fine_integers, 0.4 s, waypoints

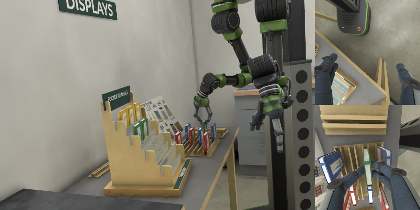R 265 -197 126, -4 3 -100, -83 55 4, 9, tips 0 -13 145, 12 14 147, -12 14 146. L 281 462 206, 0 -26 -97, 0 97 -26, 126, tips 0 75 145, 12 -74 147, -12 -74 147. Base. Camera 793 1304 504, -18 -97 -16, -97 20 -11
26467,-19725,12598,14723,-27540,-634,922,0,-1252,14500,1151,1353,14691,-1152,1409,14613,28085,46206,20630,-82,31120,-4126,12610,0,7516,14544,1151,-7408,14653,-1152,-7408,14654,0,0,0

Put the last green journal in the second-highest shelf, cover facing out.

28592,-19250,20329,14671,-26028,2106,0,0,-198,14050,1151,371,14362,-1151,608,14313,28086,46203,20633,-83,31129,-4133,12610,0,7519,14542,1151,-7410,14652,-1151,-7410,14652,7,6,0
